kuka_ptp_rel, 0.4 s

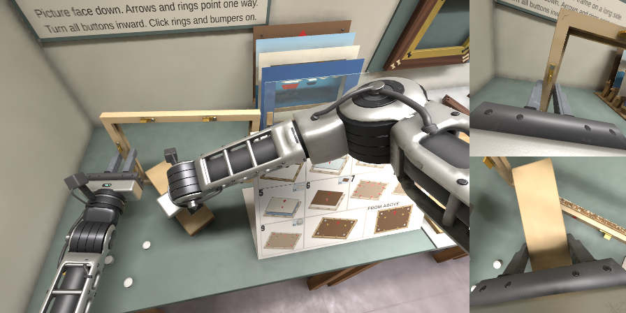R joints 80 -10 -118 86 -124 53 67, 368 161 38, 29 28 -91, 73 -69 2, 71. L joints -25 4 9 116 -7 -2 15, 437 305 132, 99 11 1, 11 -99 0, 21. Torso joints 483. Base. Head 5 50. Camera 116 6 532, 64 6 -77, 9 -100 0

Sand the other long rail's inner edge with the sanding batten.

R: PTP_REL {A1 -1.87, A2 -5.19, A3 1.53, A4 -12.90, A5 6.65, A6 -1.58, A7 -9.77}
R: GRIP(61.3)
L: GRIP(0.0)
